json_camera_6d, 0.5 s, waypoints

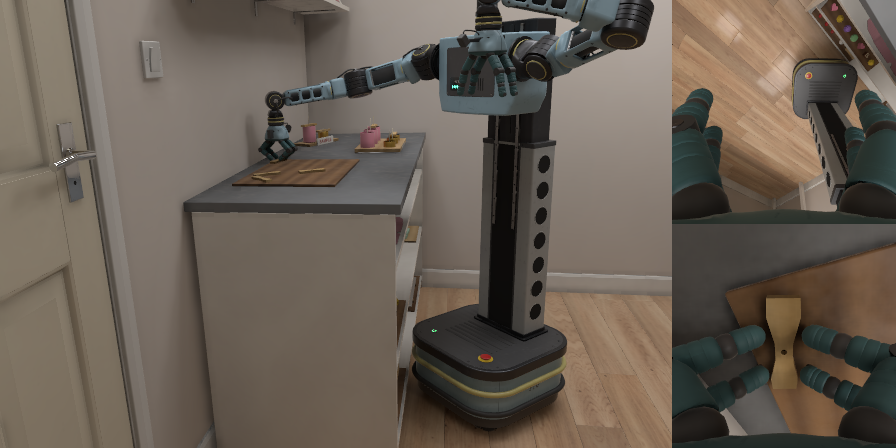R -209 -226 2097, 4 96 27, 90 9 -44, 25, tips 19 -20 110, 19 20 109, -19 20 109, -19 -20 109. L 354 -315 1350, 4 96 27, -53 -21 82, 112, tips 19 66 131, 19 -66 131, -19 -66 131, -19 66 131. Base. Camera 1171, -4 -96 -27
{"right": {"position": [-0.209, -0.226, 2.097], "rotation": [0.442, -0.259, 0.859, 0.896, 0.086, -0.435], "gripper": 0.025, "thumb": [0.019, -0.020, 0.110], "index": [0.019, 0.020, 0.109], "middle": [-0.019, 0.020, 0.109], "ring": [-0.019, -0.020, 0.109]}, "left": {"position": [0.354, -0.315, 1.350], "rotation": [-0.846, 0.177, -0.504, -0.532, -0.211, 0.820], "gripper": 0.112, "thumb": [0.019, 0.066, 0.131], "index": [0.019, -0.066, 0.131], "middle": [-0.019, -0.066, 0.131], "ring": [-0.019, 0.066, 0.131]}, "base": [0.000, 0.000, 0.000]}

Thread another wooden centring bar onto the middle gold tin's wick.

{"right": {"position": [-0.209, -0.224, 2.097], "rotation": [0.442, -0.256, 0.860, 0.896, 0.093, -0.433], "gripper": 0.014, "thumb": [0.019, -0.015, 0.109], "index": [0.019, 0.015, 0.109], "middle": [-0.019, 0.015, 0.109], "ring": [-0.019, -0.015, 0.109]}, "left": {"position": [0.354, -0.315, 1.349], "rotation": [-0.846, 0.176, -0.504, -0.532, -0.211, 0.820], "gripper": 0.112, "thumb": [0.019, 0.066, 0.131], "index": [0.019, -0.066, 0.131], "middle": [-0.019, -0.066, 0.131], "ring": [-0.019, 0.066, 0.131]}, "base": [0.000, 0.000, 0.001]}
